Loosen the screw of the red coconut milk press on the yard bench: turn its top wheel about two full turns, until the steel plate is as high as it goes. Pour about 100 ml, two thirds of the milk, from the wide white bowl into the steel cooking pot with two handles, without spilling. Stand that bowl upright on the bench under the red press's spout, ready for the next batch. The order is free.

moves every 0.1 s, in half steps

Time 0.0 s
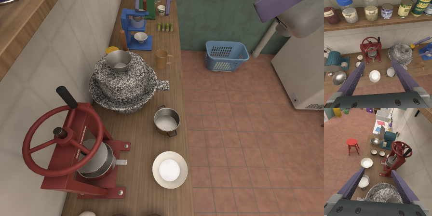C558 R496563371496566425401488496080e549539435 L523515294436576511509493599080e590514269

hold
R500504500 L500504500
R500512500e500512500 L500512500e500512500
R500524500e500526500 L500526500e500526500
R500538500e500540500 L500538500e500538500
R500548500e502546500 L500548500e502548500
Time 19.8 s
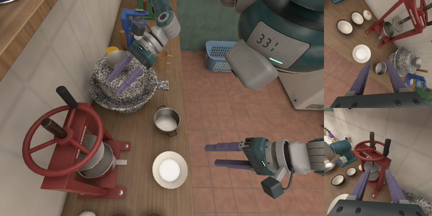C558 R468594323434550445436500577045e503559412 L543613277442578522439440552046e629587270

L532588472533466490500
L523564481522474493500
L513532489
L504510496502496498500
hold
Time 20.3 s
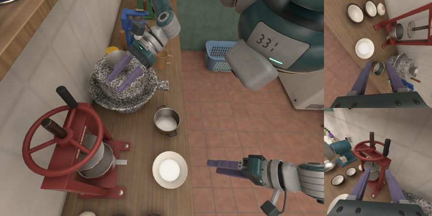C558 R468594323433550445436500577045e503559412 L548626273442577525429437530042e635591275

hold
hold
hold
R500502500 L500502500
R500508500e500510500 L500508500e498508500
R500518500e500520500 L500518500e498518500
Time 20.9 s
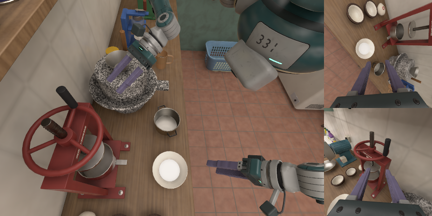C558 R468595323433550445436500577045e504559412 L548627273442578524428437530042e634591274

R500528500e500530500 L500528502e498530500
R500536500e500538500 L500536500e500538500
R500546500e500546500 L500546500e500546500
R500554500e500550498 L500554500e500550502
R500558500e500552498 L500558500e500550504
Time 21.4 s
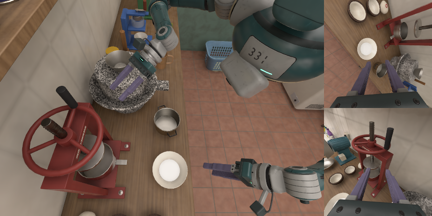C558 R468606323433550445436500577045e504569412 L548638273442578524428437530042e634601275

R500554500e500550498 L500554500e500548502
R502550500e500548500 L500550500e500546500
R502548500e500548500 L500548500e500548500
R500548500e500548500 L500546500e500548500
R500548500e500550500 L500548500e500548500
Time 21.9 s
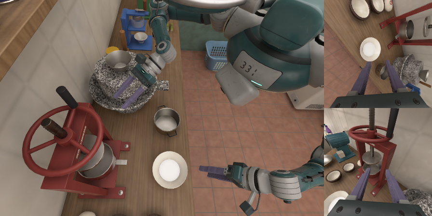C558 R468618323433550445436500577045e504581412 L548650273442578524428437530042e634613275

R500550500e500550500 L500550500e500548500
R500548500e500550500 L500550500e500548500
R500550500e500550498 L500550500e500548502
R500548500e500548498 L500546500e500548500
R500548500e500548498 L500548500e500548500
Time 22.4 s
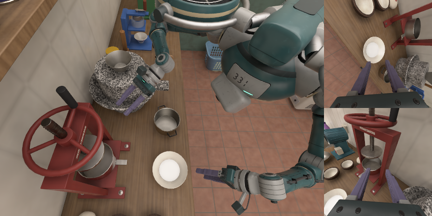C558 R468630323433550445436500577045e504593412 L548662273442578524428437530042e634625275

R500548500e500548500 L500548500e500548500
R500550502e500550500 L500550500e500550502
R500550500e500550500 L500550500e500550500
R500550500e500550498 L500550500e500550502
R500548500e500550498 L500550500e500550500
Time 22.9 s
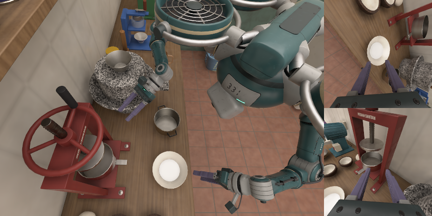C558 R468642323433550445436500577045e504605412 L548675273442578524428437530042e634637275

R500550500e500550498 L500550500e500550500
R500550500e500550498 L500550500e500548500
R500552500e500550498 L500550498e500550500
R500550500e500550500 L502550500e500550500
R500548500e500550500 L500548500e500550500
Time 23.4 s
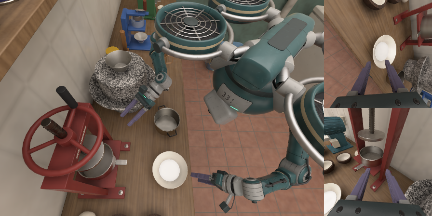C558 R468654323433550445436500577045e504617412 L548687273442578524428437530042e634649275

R500544500e500548500 L500544500e498548500
R500536500e498542500 L500536500e498544498
R500526500e498532500 L500524500e498532498
R500514500e500518500 L500514500e500518498
hold
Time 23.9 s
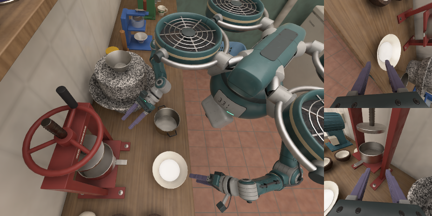C558 R468661323433550445436500577045e504626412 L548693273442578524428437530042e634658275

L500504500
R500502502
hold
hold
L494510504
L486522507
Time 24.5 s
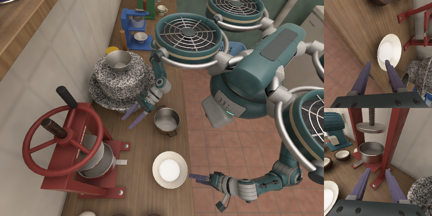C558 R468661324433550445436500577045e504626412 L547695273442578525428437530042e634659275

L475536511
L471544512
L469546514
L471542512
L475536511
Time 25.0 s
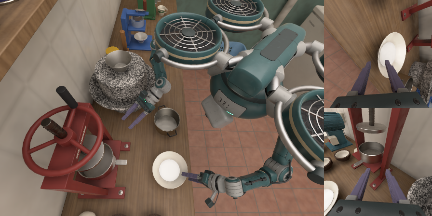C558 R468661324433550445436500577045e504626412 L540705276442578525428437530042e628662278

L477530509
L484524507
L486518505
hold
hold
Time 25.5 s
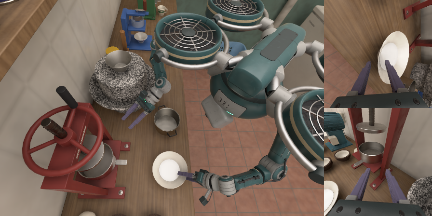C558 R468661324433550445436500577045e504626412 L537709277442578524428437530042e625663280

hold
L500500500500500500460
L500500500500500500460
L500500500500500500460
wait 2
L500502500500500500465
hold
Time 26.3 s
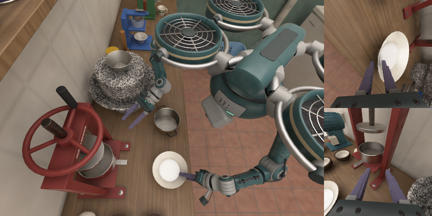C558 R468661324433550445436500577045e504626412 L537709277442578524428437530022e625663280

hold
L502502500
hold
L506502498
L506496498
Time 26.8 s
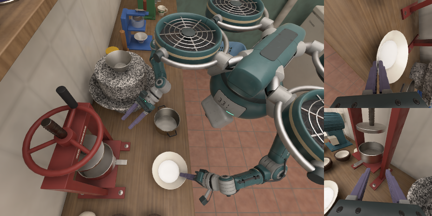C558 R468661324433550445436500577045e504626412 L536708278441577525430436531004e625663280

L506484498
L502472498
L496460500
L494454500
L498450500
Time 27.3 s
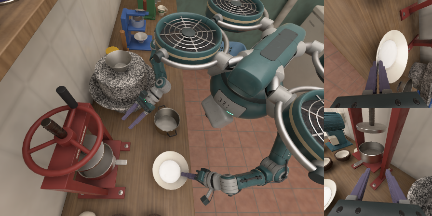C558 R468661324433550445436500577045e504626412 L537702277443579524427438531004e624662278

L500454498
L498460498
L498470500
L498478502
hold
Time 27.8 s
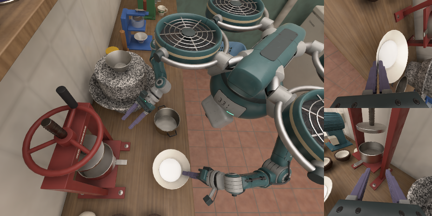C558 R468661324433550445436500577045e504626412 L537695277443579524428438530004e624660276

hold
hold
hold
L498498500502500504500
L500494502502502504500
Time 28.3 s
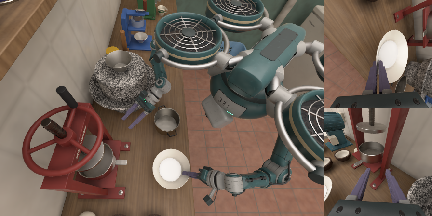C558 R469661324433550445436500577045e504626412 L537694277443578524428438530004e624660275

L500490508500506504500
L501484518500510506500
L502478528500516506500
L506472536498520506500
L506464544496526506500e492498500
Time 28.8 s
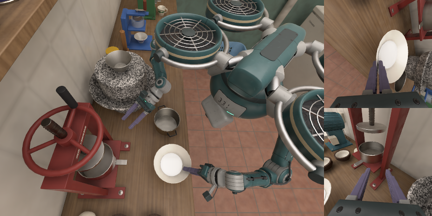C558 R469661324433550445436500577045e504626412 L538691283444578529433437538004e624659275

L507462556498530508500
L506460566498536508500
L508466571498538508500
L506474572500538506500
L506482572502538504500
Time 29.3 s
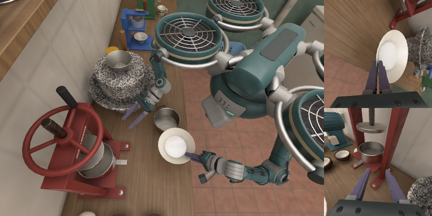C558 R468661324433550445436500577045e504626412 L540683296450577540447436556004e620658275

L504490568502534504500
L503494558502530504500
L503496548502524502500
L502496536502518502500
L502498528502514502500
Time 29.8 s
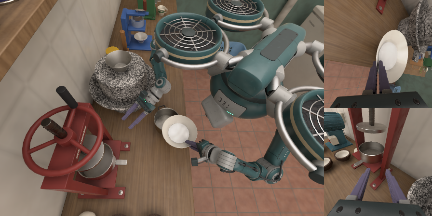C558 R469661324433550445436500577045e504626412 L541682311462577551464437568004e614658276

L501498516
L500498508504504502500
hold
L500496500
L500496500502500500500
